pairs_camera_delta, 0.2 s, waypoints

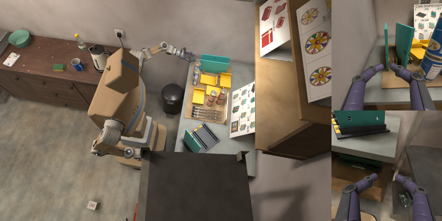R 10 369 1503, 86 26 44, -2 87 -49, 40, tips 0 -29 146, 0 28 147. L 258 -463 1777, 95 28 15, -19 88 -43, 13, tips 0 15 146, 0 -15 146. Base. Camera 2306, -1 -44 -90

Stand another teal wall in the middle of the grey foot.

R: position x=+0 y=+0 z=+0 rotation rx=+0.0 ry=+0.1 rz=-0.1 grip=+1 thumb thumb_x=+0 thumb_y=+1 thumb_z=+0 index index_x=+0 index_y=+1 index_z=-1 | L: position x=+0 y=+0 z=+1 rotation rx=+0.1 ry=-0.2 rz=-0.1 grip=+1 thumb thumb_x=+0 thumb_y=-1 thumb_z=+0 index index_x=+0 index_y=+1 index_z=+0 | base forward=+0 left=+0 turn_left=+0.0
